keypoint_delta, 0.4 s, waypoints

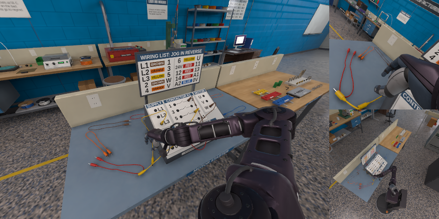R -67 449 356, -31 95 8, -70 -28 66, 15, tips 13 20 105, 12 58 106, 6 36 63, -8 34 55, -18 33 50. Base. Head -43 35. Camera 610, 0 58 82, 100 0 0

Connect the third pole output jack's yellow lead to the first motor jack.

R490607488460466406466483426t500500500i500500500m500500500r500500500l501499500 B500500500 E501500
